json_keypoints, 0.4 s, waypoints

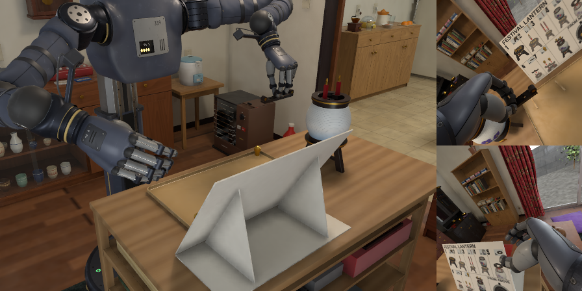R 655 -381 326, 18 86 -48, 98 -20 1, 34, tips 15 23 125, 21 71 125, 4 71 125, -12 72 122, -28 74 109. L 480 193 273, 4 -1 -100, -98 21 -4, 7, tips 15 -35 124, 23 -58 125, 6 -56 125, -10 -42 56, -22 -42 51. Base. Camera 1157 -755 618, -64 65 -41, 71 70 1
{"right": {"points": [633.0, -483.5, 384.0, 628.3, -375.3, 325.8, 680.8, -386.1, 326.3], "thumb": [14.6, 22.7, 124.5], "index": [21.0, 71.3, 125.1], "middle": [4.0, 71.4, 124.8], "ring": [-12.4, 71.9, 121.7], "little": [-27.5, 74.2, 108.8]}, "left": {"points": [474.7, 193.7, 393.2, 466.5, 195.8, 272.7, 493.3, 190.1, 273.9], "thumb": [15.3, -34.6, 123.9], "index": [23.4, -57.8, 125.1], "middle": [6.0, -56.3, 125.5], "ring": [-9.8, -42.2, 56.1], "little": [-22.0, -42.2, 51.1]}, "base": [0.0, 0.0, 0.000]}

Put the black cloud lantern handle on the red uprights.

{"right": {"points": [633.3, -483.6, 383.7, 628.4, -375.4, 325.5, 681.4, -386.3, 326.0], "thumb": [14.7, 22.3, 124.6], "index": [20.9, 71.4, 125.1], "middle": [4.0, 70.8, 124.9], "ring": [-12.4, 71.7, 121.7], "little": [-27.5, 74.1, 108.8]}, "left": {"points": [529.5, 322.1, 477.8, 527.1, 323.1, 357.4, 546.4, 318.2, 358.7], "thumb": [16.3, -47.9, 119.2], "index": [22.4, -52.2, 123.3], "middle": [5.5, -48.5, 121.7], "ring": [-9.9, -41.6, 56.3], "little": [-21.4, -41.4, 51.8]}, "base": [0.0, -0.2, 0.000]}
